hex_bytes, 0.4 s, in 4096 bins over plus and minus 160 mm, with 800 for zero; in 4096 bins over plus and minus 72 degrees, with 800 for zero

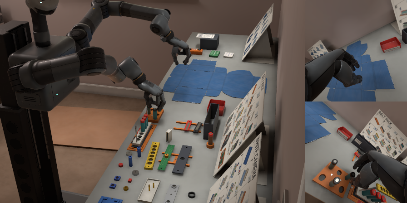R -16 868 1584, 0 100 0, 96 0 -27, 27, tips 17 25 124, 25 69 124, 6 68 125, -13 40 67. L 121 767 1853, 1 100 0, -99 1 -16, 24, tips 17 -27 124, 25 -67 125, 6 -67 124, -13 -40 67. Base. Camera 1789, -1 47 88, 100 3 0

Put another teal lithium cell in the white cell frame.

8008098D1800800800B78800800800800800800800800800800800800800800800800800800BFA800800800800800800800800800800800800800800800
